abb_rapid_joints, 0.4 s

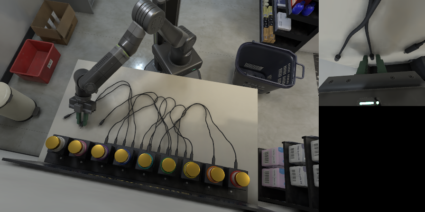R joints 74 44 57 30 41 -45, 282 -708 17, 49 -51 -71, 71 70 0, 21. Torso joints 255. Base. Camera 662 -495 882, -30 17 -94, 47 88 1
MoveAbsJ [74.0,44.2,57.1,30.4,41.3,-44.8], vmax, fine, tool0;
g_MoveTo 21.2;
Set_torso [254.9];
Set_base [0.0,0.0,0.0];

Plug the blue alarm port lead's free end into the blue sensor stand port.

MoveAbsJ [74.0,44.1,57.1,30.3,41.3,-44.8], vmax, fine, tool0;
g_MoveTo 0.2;
Set_base [0.1,-0.1,0.0];
